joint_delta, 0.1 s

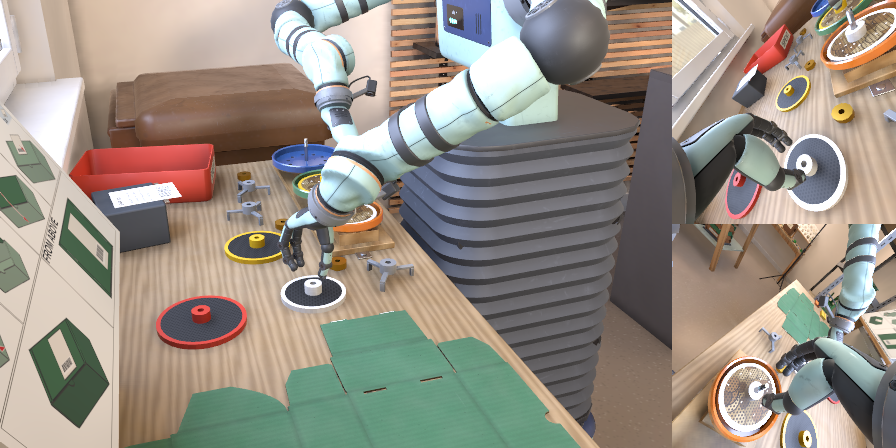R joints 70 29 -77 109 75 -60 30, 345 89 115, 0 0 -100, 11 99 0, 36, tips 13 15 105, 21 64 105, 6 64 105. L joints 64 75 -90 100 107 -22 -24, 462 267 51, 0 0 -100, -58 81 0, 35, tips 13 -16 104, 20 -63 106, 5 -63 106. Torso joints 261. Base. Camera 671 1127 529, -25 -87 -42, -96 29 -2

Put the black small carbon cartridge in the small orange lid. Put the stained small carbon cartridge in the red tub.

R495497498496495503497501t500500500i500500500m500500500 L497498500498499502498499t500500500i500500500m500500500 B500500500
